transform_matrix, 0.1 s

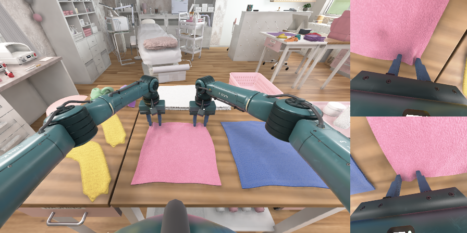R 611 -119 815, 0 -1 -100, 0 100 -1, 39. L 615 99 816, -1 -2 -100, 0 100 -2, 36. Base. Head 0 40. Camera 113 0 1279, 77 0 -64, 0 -100 0
right matrix: -1.000 0.000 -0.002 0.611 0.000 1.000 -0.013 -0.119 0.002 -0.013 -1.000 0.815; gripper: 0.039
left matrix: -1.000 -0.004 -0.009 0.615 -0.004 1.000 -0.025 0.099 0.010 -0.025 -1.000 0.816; gripper: 0.036
base: 0.000 0.000 0.000
head: 0.002 0.700

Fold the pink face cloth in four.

right matrix: -1.000 0.000 -0.011 0.611 0.000 1.000 -0.013 -0.111 0.011 -0.013 -1.000 0.811; gripper: 0.029
left matrix: -1.000 -0.004 -0.009 0.615 -0.004 1.000 -0.025 0.091 0.010 -0.025 -1.000 0.812; gripper: 0.026
